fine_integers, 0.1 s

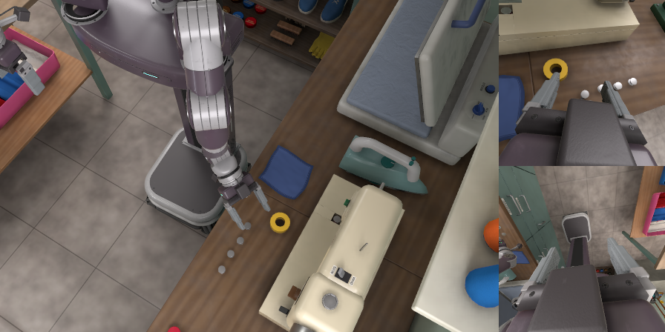R 356 -128 1297, 0 0 -100, 0 -100 0, 94. L 293 448 934, 34 69 -64, 90 -43 2, 81. Camera 647 612 2099, -38 -19 -91, -46 89 0
35557,-12811,129738,-31398,-4,33,9400,29330,44777,93390,-21174,-13446,-9984,8117

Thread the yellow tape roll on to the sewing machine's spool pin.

35476,-12813,129772,-31420,-8,16,9400,26971,48702,93474,-21514,-12960,-10131,9016
